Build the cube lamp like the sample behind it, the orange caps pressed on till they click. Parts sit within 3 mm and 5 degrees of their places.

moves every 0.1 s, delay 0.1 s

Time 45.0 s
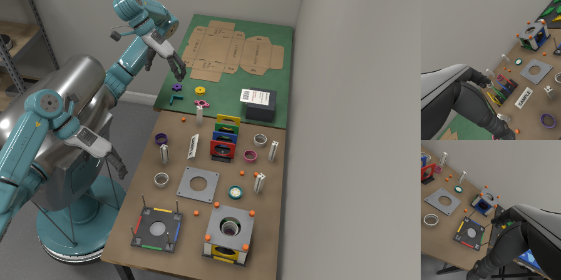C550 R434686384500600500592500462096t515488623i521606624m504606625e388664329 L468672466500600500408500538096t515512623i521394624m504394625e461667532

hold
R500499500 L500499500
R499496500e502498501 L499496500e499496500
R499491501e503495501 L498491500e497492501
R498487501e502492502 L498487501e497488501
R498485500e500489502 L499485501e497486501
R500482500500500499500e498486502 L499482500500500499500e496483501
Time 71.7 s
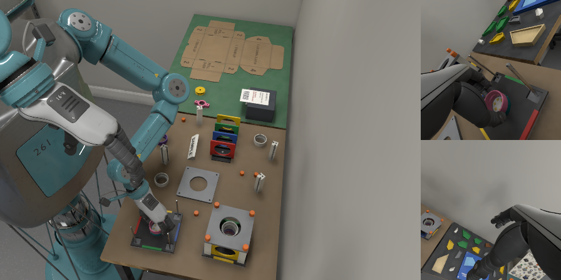C550 R464601325500600500592500462096t515488623i521606624m504606625e410594282 L467739366501600502416500554042t515483624i521426625m504426625e475671443

Lt500501500i500498500m500498500
Lt500502500i500497500m500498500
Lt500503500i500497500m500497500
Lt500505500i500494500m500493500
hold
L500499499t500502500
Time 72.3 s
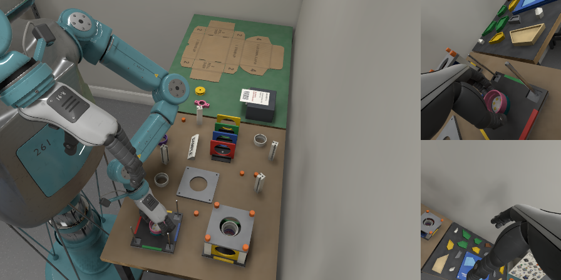C550 R464601325500600500592500462096t515488623i521606624m504606625e410594282 L467739366501600502416500554051t515487624i521421625m504421625e475671443

hold
hold
hold
L500490500t500505500i500494500m501495500
L500479501500501500500t500507500i500492500m501493500e508489501
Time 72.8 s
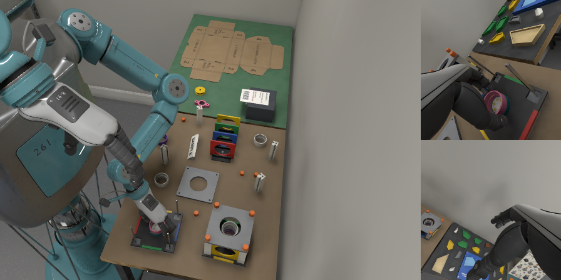C550 R464601325500600500592500462096t515488623i521606624m504606625e410594282 L466738366501600502416500554057t515489624i521418625m504417625e475671443

L500463503500505500500e514480505
L499451507500509500500e517473512
L498447518500513500500e517468525
L497452531500516500500e513466540
L495470545500519501500e504469558
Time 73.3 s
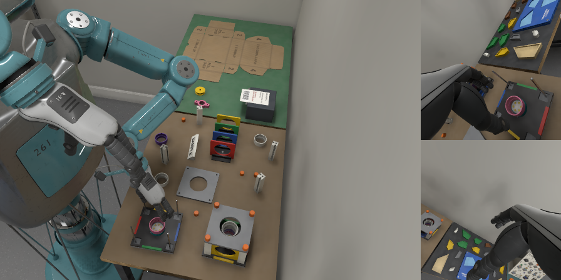C550 R464601325500600500592500462096t515488623i521606624m504606625e410594282 L466716372502600501425500566070t515496624i522411625m504410625e482660449

L494489556500521501500e491472573
L494501562500522501500e477473581
L494506563500523501500e465470581
L493509563500524501500e455468574
L493508561500523501500
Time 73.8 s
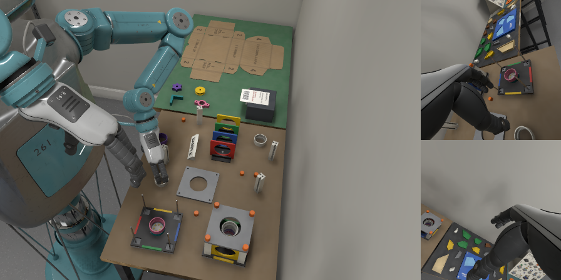C550 R464601325500600500592500462096t515488623i521606624m504606625e410594282 L464712402501600501457500590070t515496624i522410625m505410625e477644487

L494506552500520501500
L495506543500516501500
L496506538501515500500
L497505537501514500500
L497505537500514500500
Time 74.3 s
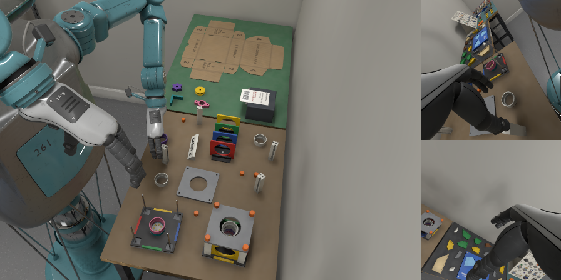C550 R464601325500600500592500462096t515488623i521606624m504606625e410594282 L462715428501600500489500599070t515496624i521410625m505410625e453632513

L496505538500514501500e470492513
L495508540500514501500e476492510
L495515544500515500500e481493506
L495522544500516500500
L496533536500514500500
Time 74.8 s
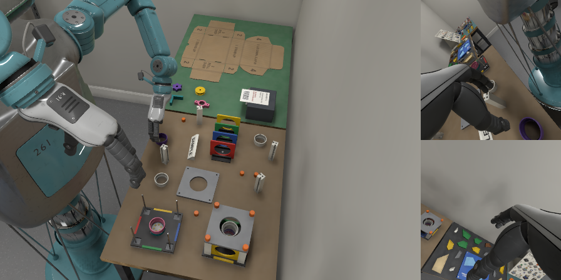C550 R464601325500600500592500462096t515488623i521606624m504606625e410594282 L461721450500600500514500599070t515496624i521410625m505410625e438628520

L498540524500512500500
L499534512501508500500
L500522504501504500500
L499510501
hold
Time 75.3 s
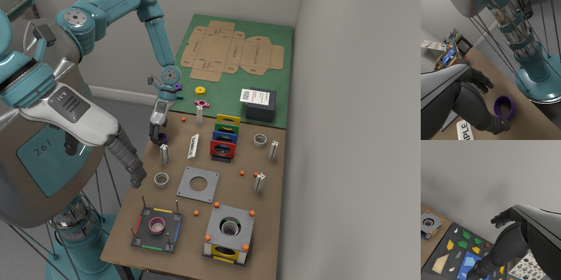C550 R464601325500600500592500462096t515488623i521606624m504606625e410594282 L460736459500600500529500596070t515496624i521410625m505410625e446631516

L500500500
hold
L501502500500501500500t500496500i500504500m500503500
L500508500t500494500i500505500m500505500
L500513499i500505500
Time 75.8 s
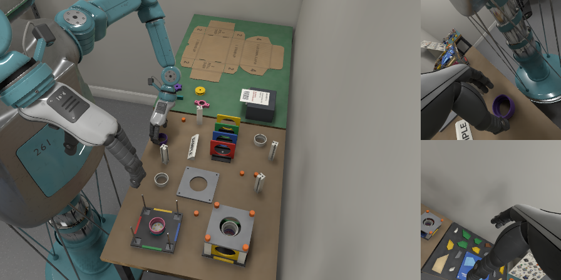C550 R464601325500600500592500462096t515488623i521606624m504606625e410594282 L460737459500600500530500595067t515494624i521413625m505412625e447632516

L501515500t500495500i500505500m500505500
L500513500t500496500i500505500m500505500
L500509500t500496500i500505500m500505500
L500505500t500496500i500505500m500505500
Lt500496500i500505500m500505500
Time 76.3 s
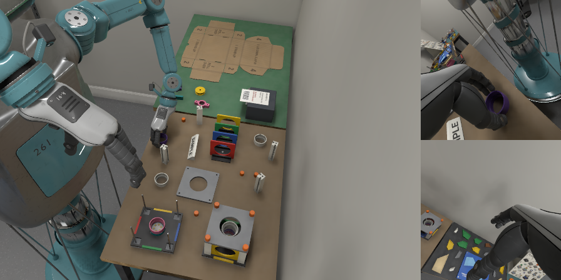C550 R464601325500600500592500462096t515488623i521606624m504606625e410594282 L460744459500600500530500595052t515487624i521420625m505420625e452635513

Lt500496500i500505500m500505500
Lt500496500i500505500m499505500
Lt500501500i500502500m499505500
Li500499500m500505500
Lt501496500i500502500m501500500
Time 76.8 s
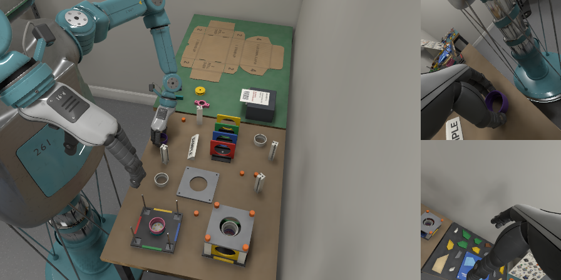C550 R464601325500600500592500462096t515488623i521606624m504606625e410594282 L460744459500600500530500595044t515485625i521425625m504427625e452635513

L500498499t501490499i500505499m500500499
L500491499t501486498i499507499m500501499
L500480498t500489498m500503499
L501465492t500489498i499508499m500504499
L502454482
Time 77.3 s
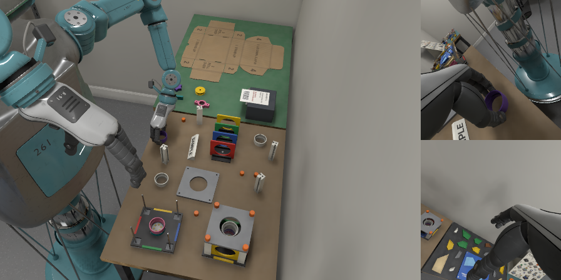C550 R464601325500600500592500462096t515488623i521606624m504606625e410594282 L460738458500600500530500595042t515482624i521426625m504426625e449633515

L503453470
L504458459
L505466450
L506473445
L506480442
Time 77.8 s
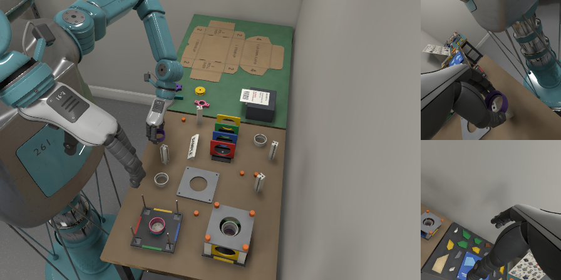C550 R464601325500600500592500462096t515488623i521606624m504606625e410594282 L462716438500600500530500595041t515483624i521426626m504426625e446630516

L506485440e547514470
L506488439e548515463
L506491439e547513457
L507493439e544512451
L506494439e539511447
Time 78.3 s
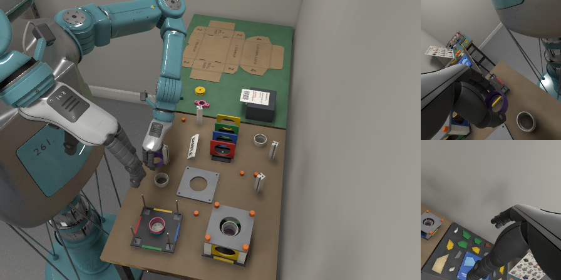C550 R464601325500600500592500462096t515488623i521606624m504606625e410593282 L464709405500600500530500595041t515483624i521426626m504426625e471636498

L506496439e533511444
L506499440e527509443
L505504443e520510445
L505508451e513510452
L504512468
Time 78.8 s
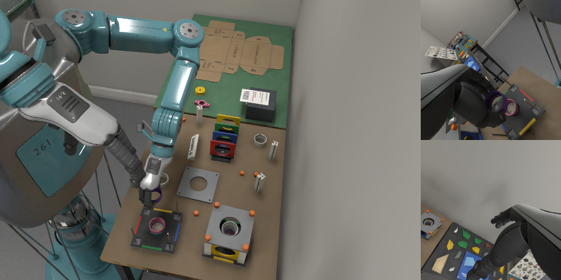C550 R464601325500600500592500462096t515488623i521606624m504606625e410594282 L466708373500600500530500595041t515483624i521426626m504426625e486642467

L502513485
L501509496
hold
hold
L500502500
